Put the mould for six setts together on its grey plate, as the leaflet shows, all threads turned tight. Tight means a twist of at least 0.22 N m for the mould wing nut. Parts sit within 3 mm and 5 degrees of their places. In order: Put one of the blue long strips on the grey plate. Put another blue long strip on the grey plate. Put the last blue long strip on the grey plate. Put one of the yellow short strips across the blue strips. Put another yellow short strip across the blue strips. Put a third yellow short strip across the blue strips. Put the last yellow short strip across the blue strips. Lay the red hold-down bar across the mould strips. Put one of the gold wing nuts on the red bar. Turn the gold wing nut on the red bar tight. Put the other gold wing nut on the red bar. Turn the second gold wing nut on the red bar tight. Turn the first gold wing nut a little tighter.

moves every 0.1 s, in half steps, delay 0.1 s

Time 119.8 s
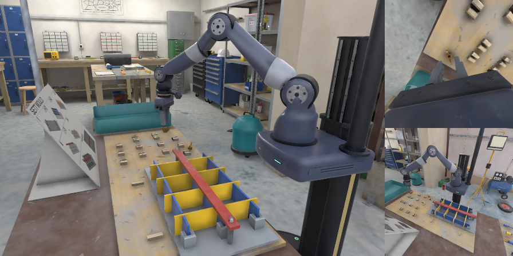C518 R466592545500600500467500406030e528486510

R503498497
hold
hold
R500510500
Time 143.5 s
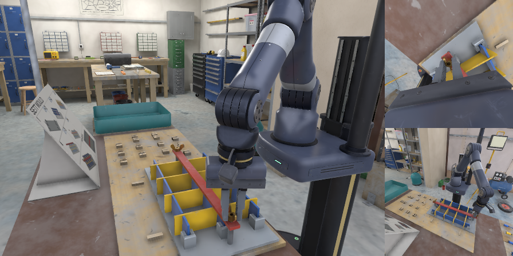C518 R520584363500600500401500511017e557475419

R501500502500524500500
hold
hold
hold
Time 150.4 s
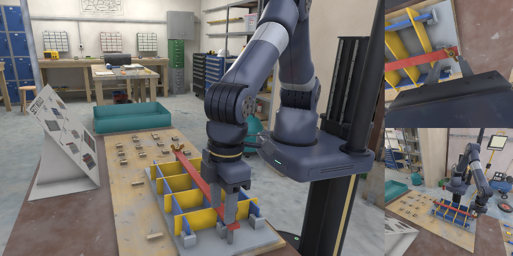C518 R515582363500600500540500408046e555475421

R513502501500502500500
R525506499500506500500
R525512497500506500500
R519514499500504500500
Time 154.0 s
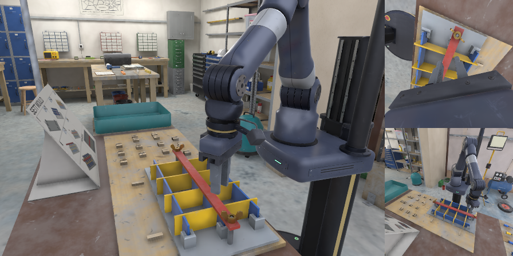C518 R514575379500600500446500416030e558467430

R464498602500496500500
R462498602500496500500
R462498602502496499500
R460498603503496501500
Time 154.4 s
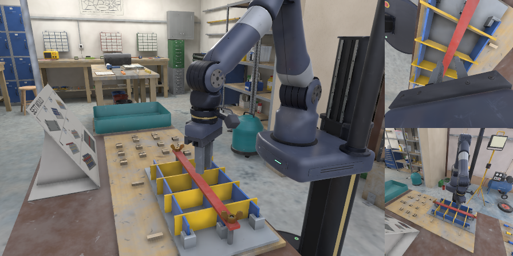C518 R506575401500600499449499414030e555463442

R460500603501494502500
R463500600500494500500
R464500602500496500500
R460498603500496500500
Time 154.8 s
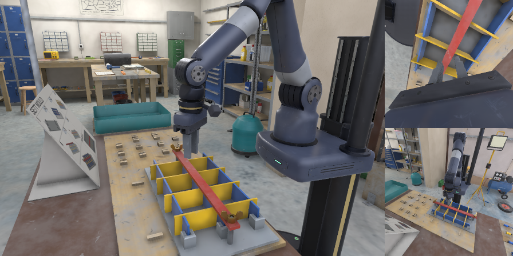C518 R496576426500600499453499412030e552460454

R462498602503496501500
R463500600503496501500
R468504585500496500500
R477510562500496500500
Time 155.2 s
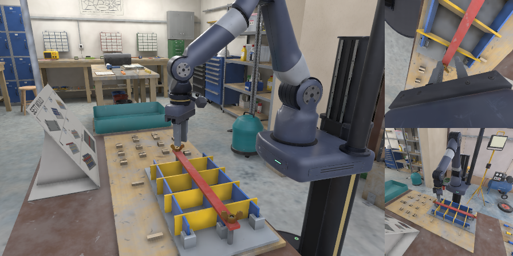C518 R488576447500600500456500410030e549460463

R486512537
R495506515
hold
hold
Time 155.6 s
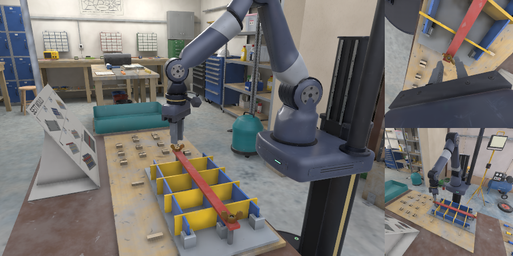C518 R486578452500600500457500410030e547461464

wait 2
R500514500
R500528500500498500500
R503536501
R503532501
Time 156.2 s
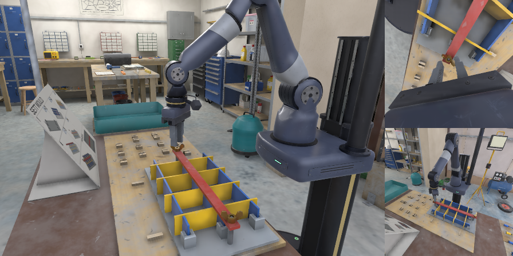C518 R486581452500600500457500410030e545462464

R501518502
R501506502
hold
R503498501500500500470
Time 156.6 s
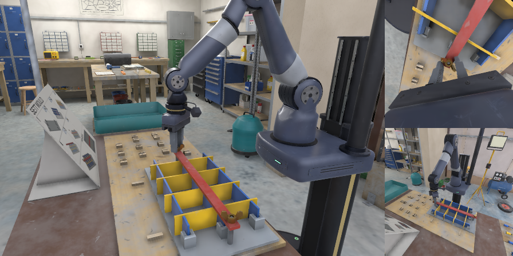C518 R486585452500600500458500409030e542464463

hold
hold
hold
R501500502500506500500
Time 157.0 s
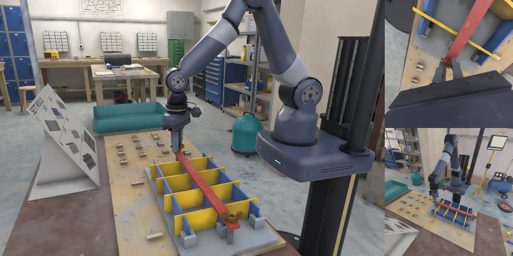C518 R486585452500600500458500409017e542464463

R501500502500534500500
R501500502500562500500
R501500502500576500500
R501500502500578500500
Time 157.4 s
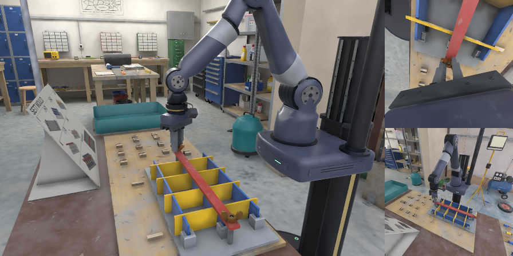C518 R486585452500600500437500422017e542464463

R501500502500576500500
R501500502500566500500
R501500502500540500500
R500500500500516500500
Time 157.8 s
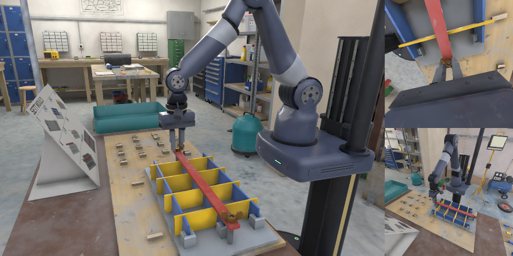C518 R486585452500600500406500465017e542464463

hold
hold
R501500502500504500523
hold
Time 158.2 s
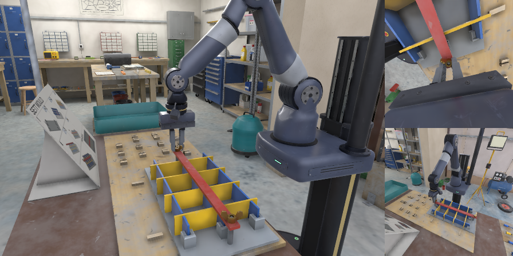C518 R486585452500600500404500471017e542464463

hold
hold
hold
hold
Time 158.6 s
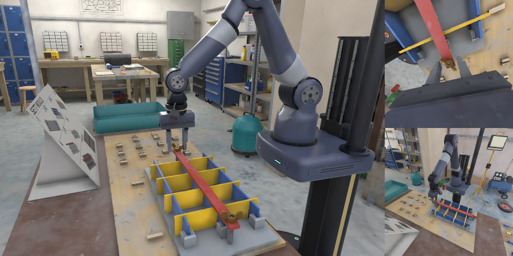C518 R486585452500600500404500472040e542464463

R502494499
R502478499
R503456501
R512430504
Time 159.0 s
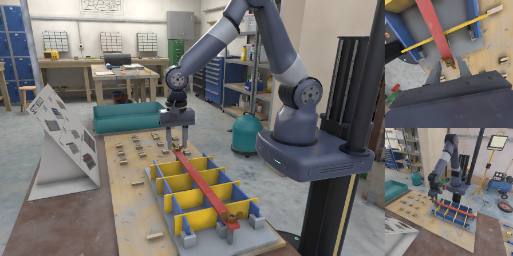C518 R486582452500600500404500472040e543463464

R524410506
R545412513
R561426515
R557446515
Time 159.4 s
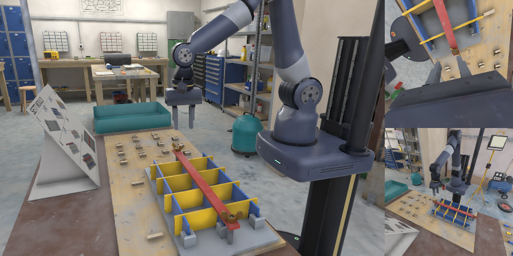C518 R494564453500600500404500472040e557456467

R542464510
R524482506
hold
hold
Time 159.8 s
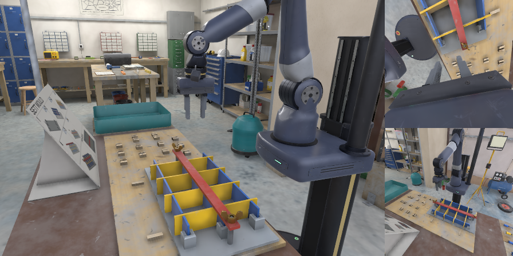C518 R502558455500600500404500472040e569451469

R498498501
hold
hold
hold
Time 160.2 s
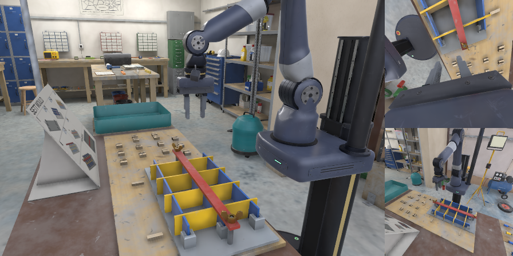C518 R501558455500600500404500472040e569451469

hold
hold
hold
hold
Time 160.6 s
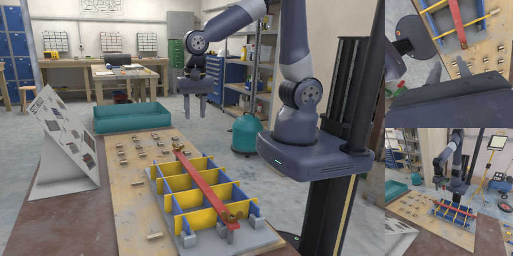C518 R501558455500600500404500472040e569451469

hold
hold
hold
hold
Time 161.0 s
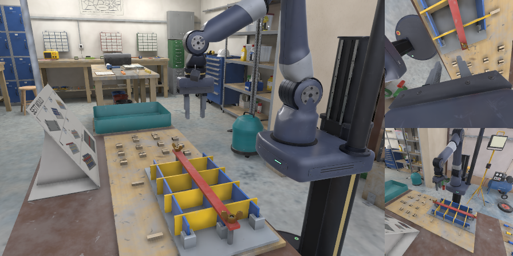C518 R501558455500600500404500472040e569451469

done
